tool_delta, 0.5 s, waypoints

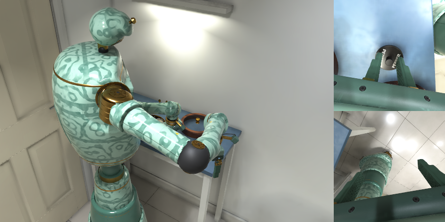R 198 827 856, 0 100 0, 28 0 -96, 110. L 50 1029 1261, 0 100 1, -88 0 -47, 29. Base. Camera 1051, 1 55 83, 100 -3 0

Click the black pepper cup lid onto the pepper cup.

R500500500 L500500500500500500471 B500500500
